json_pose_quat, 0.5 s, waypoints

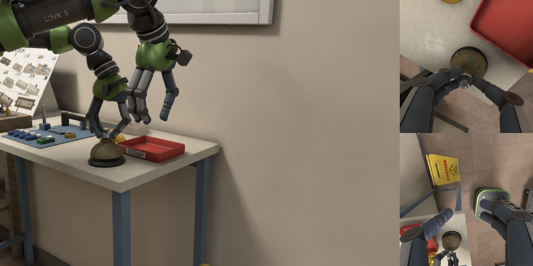R 457 -364 1054, -7 -1 -100, -98 -16 7, 45, tips 0 -31 146, 12 30 146, -12 30 146. L 501 -117 960, -7 9 -99, 58 -81 -11, 15, tips 0 17 144, 12 -15 146, -12 -16 146. Base. Camera 11 -927 1196, 70 68 -24, 70 -71 4
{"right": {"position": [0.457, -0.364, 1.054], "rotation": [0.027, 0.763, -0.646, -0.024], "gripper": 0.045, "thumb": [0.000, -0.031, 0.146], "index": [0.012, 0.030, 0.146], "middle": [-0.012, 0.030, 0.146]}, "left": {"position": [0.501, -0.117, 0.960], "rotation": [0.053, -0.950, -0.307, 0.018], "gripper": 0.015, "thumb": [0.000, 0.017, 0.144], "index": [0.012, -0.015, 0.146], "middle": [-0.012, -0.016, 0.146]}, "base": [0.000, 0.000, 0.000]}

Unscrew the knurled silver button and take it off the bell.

{"right": {"thumb": [0.000, -0.031, 0.145], "index": [0.012, 0.031, 0.146], "middle": [-0.012, 0.031, 0.146]}, "left": {"position": [0.500, -0.119, 0.960], "rotation": [0.060, -0.995, -0.078, 0.005], "gripper": 0.023, "thumb": [0.000, 0.021, 0.144], "index": [0.012, -0.019, 0.146], "middle": [-0.012, -0.021, 0.147]}}
